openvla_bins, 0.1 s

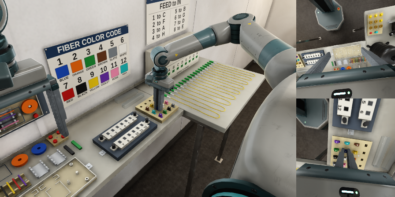R 49 42 989, 0 83 56, -77 -36 53, 12. L -231 99 404, 0 83 56, -65 43 -63, 128. Base. Camera 627, 0 -83 -56

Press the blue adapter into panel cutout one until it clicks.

127 126 128 128 128 128 0 128 128 128 128 128 128 255 128 128 128
